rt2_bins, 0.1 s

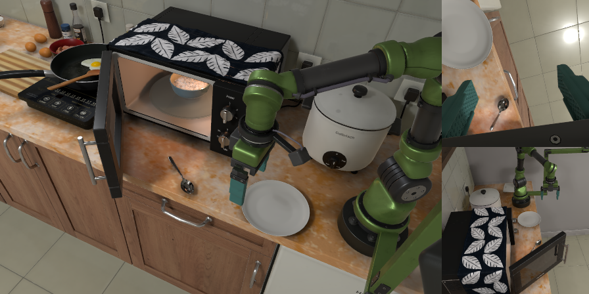R 289 228 254, 0 0 -100, 0 100 0, 94. Camera 149 651 768, 32 -65 -69, -87 -49 6

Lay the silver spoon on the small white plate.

0 128 128 128 128 128 128 0
